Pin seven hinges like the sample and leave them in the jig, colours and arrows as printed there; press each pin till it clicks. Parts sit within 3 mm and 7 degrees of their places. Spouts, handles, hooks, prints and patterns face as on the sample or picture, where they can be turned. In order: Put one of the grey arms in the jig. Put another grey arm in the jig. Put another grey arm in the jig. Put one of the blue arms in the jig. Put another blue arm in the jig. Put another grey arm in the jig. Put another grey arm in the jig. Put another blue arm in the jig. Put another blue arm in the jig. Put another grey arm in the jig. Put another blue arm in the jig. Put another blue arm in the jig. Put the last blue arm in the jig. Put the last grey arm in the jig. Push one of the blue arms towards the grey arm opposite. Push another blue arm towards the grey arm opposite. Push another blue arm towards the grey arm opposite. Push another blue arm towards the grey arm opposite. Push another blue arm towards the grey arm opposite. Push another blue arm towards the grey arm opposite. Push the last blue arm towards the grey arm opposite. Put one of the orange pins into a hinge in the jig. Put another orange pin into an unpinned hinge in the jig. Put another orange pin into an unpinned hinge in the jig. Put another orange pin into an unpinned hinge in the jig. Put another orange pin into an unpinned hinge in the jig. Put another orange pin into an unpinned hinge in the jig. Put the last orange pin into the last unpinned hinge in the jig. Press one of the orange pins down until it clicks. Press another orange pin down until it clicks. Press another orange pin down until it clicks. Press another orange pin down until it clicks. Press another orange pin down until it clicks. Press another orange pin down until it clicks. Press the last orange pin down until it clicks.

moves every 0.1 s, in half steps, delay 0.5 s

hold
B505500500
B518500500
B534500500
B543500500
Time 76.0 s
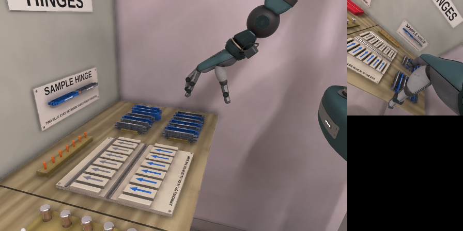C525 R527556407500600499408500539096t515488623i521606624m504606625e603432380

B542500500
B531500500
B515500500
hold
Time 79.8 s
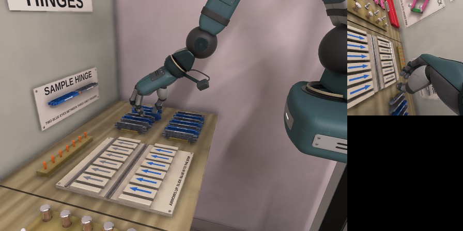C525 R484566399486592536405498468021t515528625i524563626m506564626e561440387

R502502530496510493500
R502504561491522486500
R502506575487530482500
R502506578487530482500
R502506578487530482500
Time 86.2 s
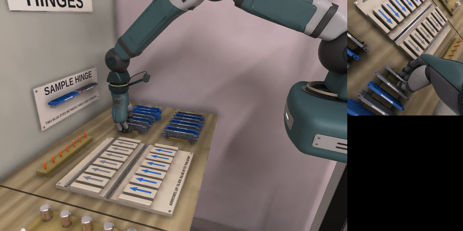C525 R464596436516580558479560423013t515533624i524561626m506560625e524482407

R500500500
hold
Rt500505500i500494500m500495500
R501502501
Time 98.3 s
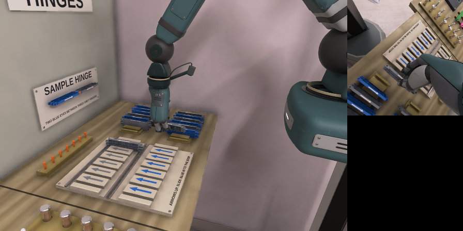C525 R495583411514580558480560423004t515537625i524556626m506555626e542453393

R424514446
R446524458500502503500
R470532476500502503500
R486524492
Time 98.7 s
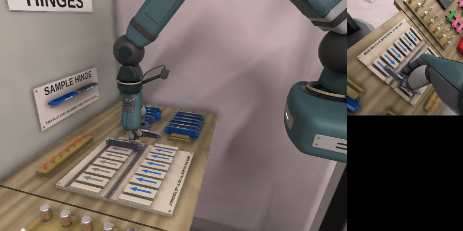C525 R477582398515580558481560422004t515537625i524556626m506555626e534461386

R494512497
hold
R500502500
hold
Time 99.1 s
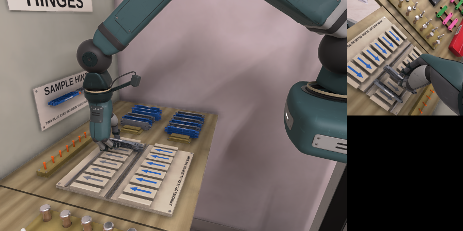C525 R462585387516580558480560423004t515537625i524556626m506555626e526472381

hold
hold
R504508513500498500500
R506516525500496500500
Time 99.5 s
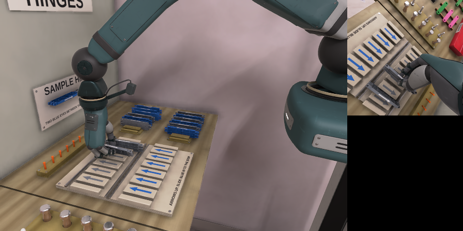C525 R460589385516580558479560423004t515537625i524556626m506555626e524475380

R506518525
R504514515
R502510507
R501506504t499506499i499496499m500495498
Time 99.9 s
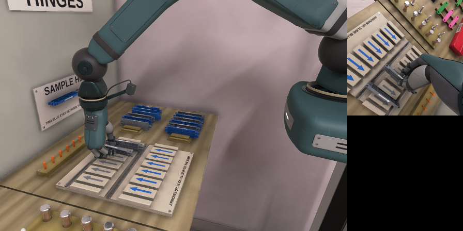C525 R460589385516580558479560423004t515537625i524556626m506555626e524475380

hold
hold
hold
hold
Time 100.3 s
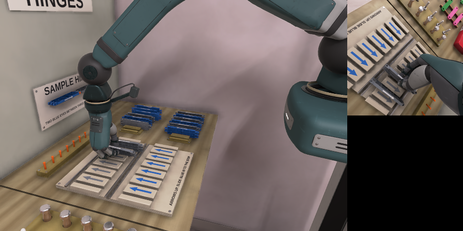C525 R461593390515580558480560423004t515537625i524556626m506555626e523476382

R500500503t500504499i500499500m500498499
Rt500500499i500500499m500499500
R501500504t500498500i500502500m500502500
R502500507t500496500i500504500m500504500
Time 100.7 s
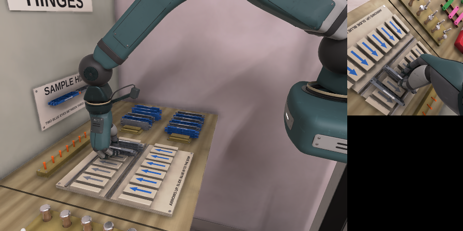C525 R461593390515580558480560423004t515536625i524555626m507555626e523476382

R503500508500502500500t500493500i500508500m500509499
R503502508t500495500i500506500m500507500
R502502510500502500500t500498500m500503500
R502500510500502500500t500501499
R503500508
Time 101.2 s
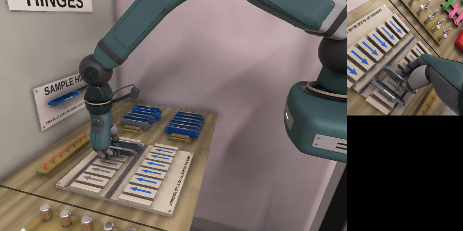C525 R461593391515580558480560423006t515535625i524556625m507556626e523476383

R503500506
R501500504
hold
hold
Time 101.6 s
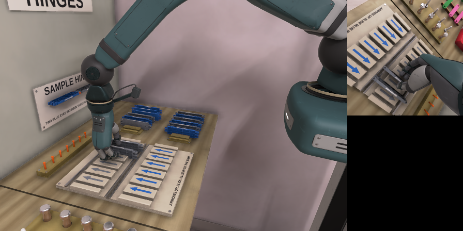C525 R462594393516580558479560423019t515529625i524563626m507563626e523476384

hold
R499494496t501501500i500498500m500498500
R497484492t501507498i499495499m499496498
R497476492t501504499i499497499m500497499
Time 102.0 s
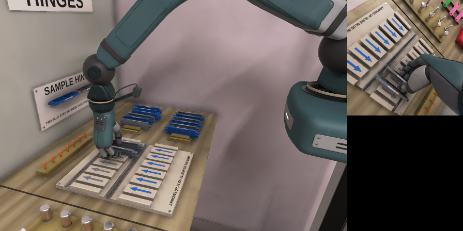C525 R462594394516580558479560423017t515531624i524563626m507563626e523476384

R500472497t500500501i499500500m500501500
R502474518i500501501m500501501
R502478544
R504488571i501500500
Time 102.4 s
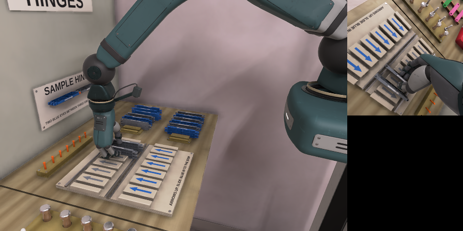C525 R462593394516580558479560423017t515531624i524563626m507562626e523476384

R507496588
R507498596
R506500598
R506500598
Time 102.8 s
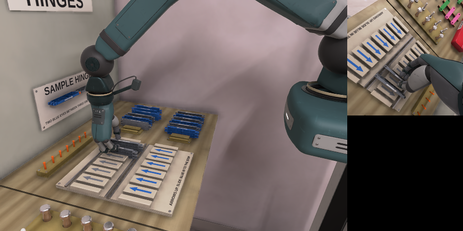C525 R462588394516580558479560423013t515533624i523561625m506561625e525473384

R507500596
R507500596
R507504590
R505512569
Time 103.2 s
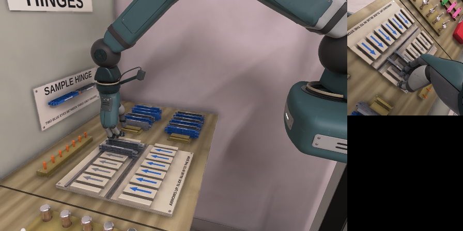C525 R463586411516580558479560423013t515532625i524561625m506561625e526472393

R503516545
R500512523
R499506510
R500502503
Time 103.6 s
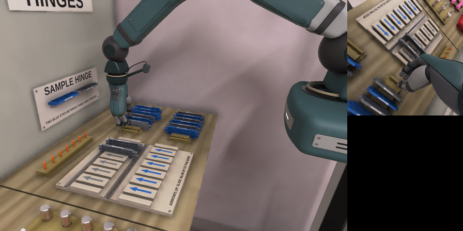C525 R465586432516580558479560423013t515532625i524561625m506561625e527475404

hold
hold
hold
R508512497
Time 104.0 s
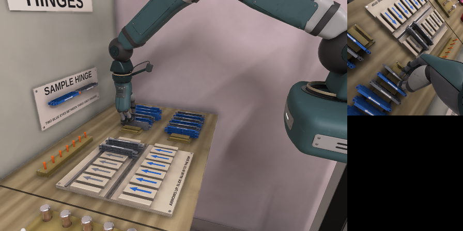C525 R466589443516580558479560423013t515532625i524561625m506561625e527478409

R514524494
R513526496
R507522498
R504518501
R501516501
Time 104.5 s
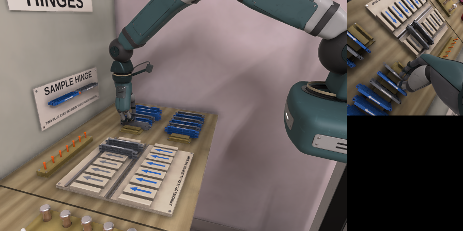C525 R466589443516580558479560423013t515532625i524561625m506561625e527479410

R501512499
R499506496
R497502492m500501500
R497502489i500501500
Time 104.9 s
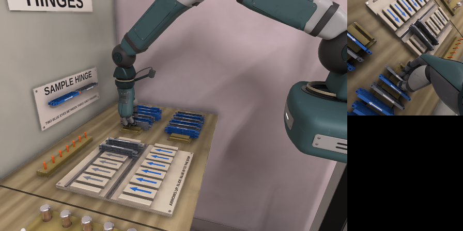C525 R468594442516580558479560423013t515532625i524561625m506561625e527480410

R498502490
Rm500504501
Rm501505501
Rm501506502
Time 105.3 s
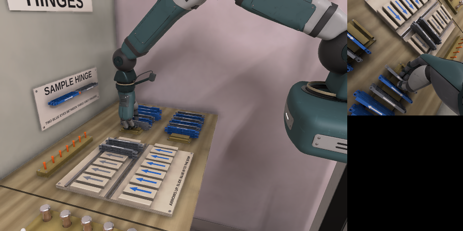C525 R468596442516580558479560423013t515532625i524560625m506560625e526481410

Rt500506499i500498500m501501502
R501504501t500507499i500496500m500498501
R501506504t500502500i500496500m500497501
Ri500495500m500496500
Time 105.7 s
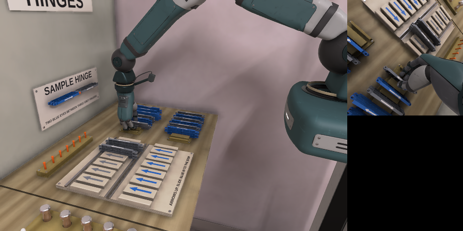C525 R468596440516580558479560423012t515532625i524560625m506558624e526481409

Ri500495500m500498500
Ri500495500m500501500
Rt500505499i499500500m500499500
Rt501509497i499499499m500498499
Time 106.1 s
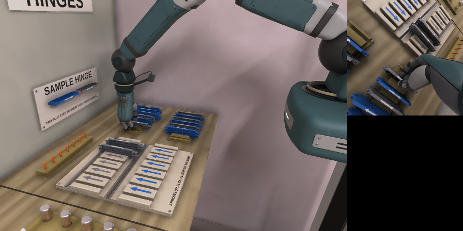C525 R468597440516580558479560423008t515535625i524558625m507557625e526481409

hold
R500502503
Rt500506499i499497499
hold
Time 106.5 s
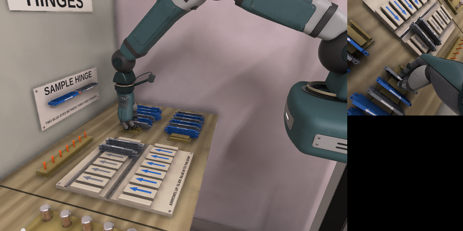C525 R468597441516580558479560423006t515533625i524554626m507555625e526481409

R500498500
R500494497
R498490493
R498486493
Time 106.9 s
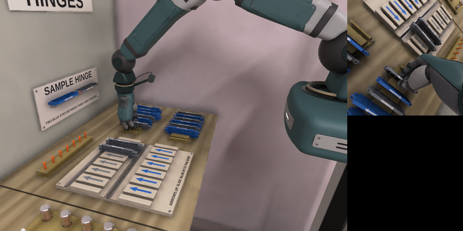C525 R468597441516580558479560423004t515536624i524555626m507555625e526481409

R498480493
R497472494500502500500
R498464493500516500500
R497458492500534500500
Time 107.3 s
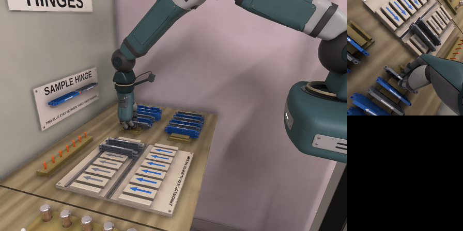C525 R468596440516580558479560423005t515536625i523555626m507555625e526481409

R496464490500554500500
R496474490500570500500
R497484489500578500500
R497488489499578499500
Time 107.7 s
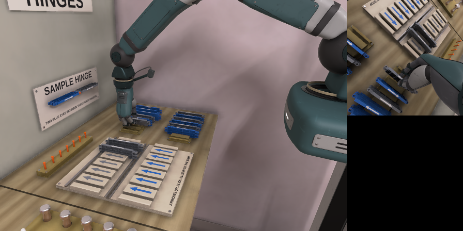C525 R467592439517580558477560423004t515536625i523555626m507555625e527478408

R498490490500578500500
R500494492500580500500
R500496492500580500500
R500498492500578500500
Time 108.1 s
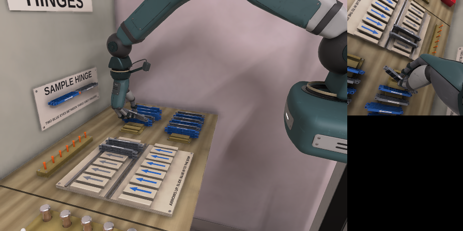C525 R467585436539580546448560439004t515536625i523555626m507555625e528476407

R501498493500578500500
R503498491500580500500
R504500490500580500500
R507500490500578500500
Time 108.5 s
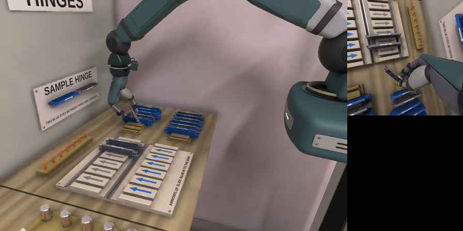C525 R468583433558580517423560478004t515536625i523555626m507555625e528476408

R507500490500578500500
R507500490501580501500
R508504489500578500500
R508504489500578500500
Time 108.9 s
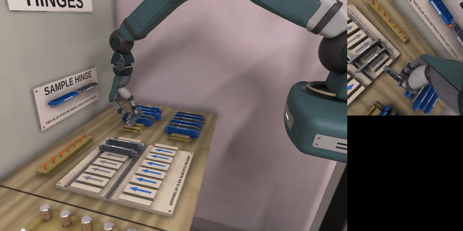C525 R468583430558580482424560523004t515536625i523555626m507555625e529475409

R508506486500578500500
R508506486500578500500
R510510484500576500500
R508514486500572500500
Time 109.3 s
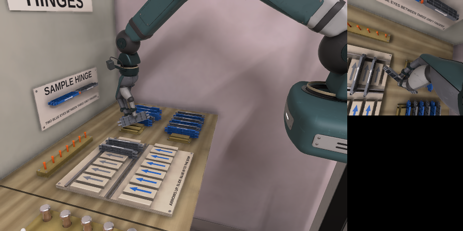C525 R469583427539580454449560561004t515536625i523555626m507555625e532471409

R507518487500556500500
R504522490500538500500
R503518494500522500500
R501508499500510500500
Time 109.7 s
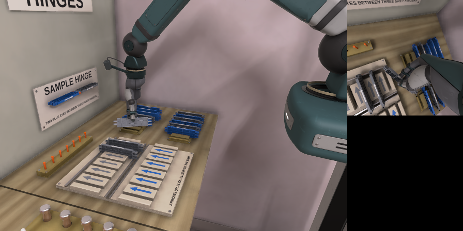C525 R469584423508580440490560579004t515536625i523555626m507555625e534467408

R500502500500504500500
hold
hold
hold
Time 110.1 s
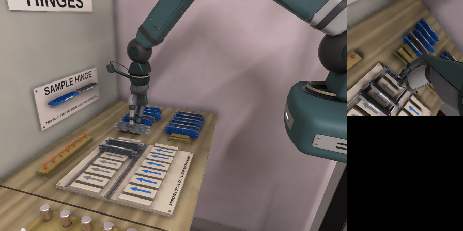C525 R470588421486580442519560578004t515536625i523555626m507555625e534466406

R497510489
R494520477500498500500
R494520477
R496514485
R498510493
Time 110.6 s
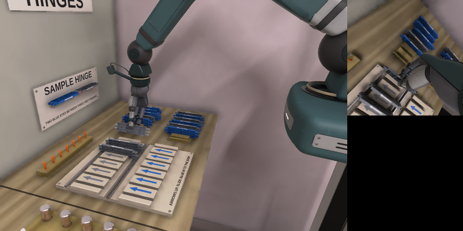C525 R470589421484580442521560577004t515536625i523555626m507555625e534466406

R500508497
hold
R500500500
hold
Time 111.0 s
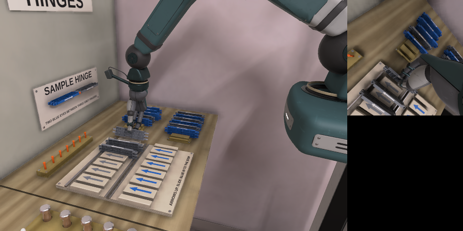C525 R469592417485580442521560577004t515536625i523555626m507555625e532468405

hold
R499500499t500502499i500499499m500498499
R499500496t501500500i500499500m500499500
R500498494t500498500i500502500m500502500
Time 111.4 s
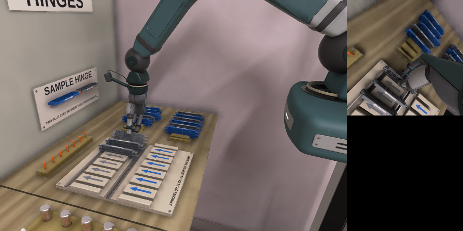C525 R468594416484580442521560577004t515536625i523555626m507555625e531469404

R498498493t500496500i500504500m500505500
R498500493t500494500i500508500m500508500
R497500492500502500500t500496500i500506500m500506500
R497500492t500499500
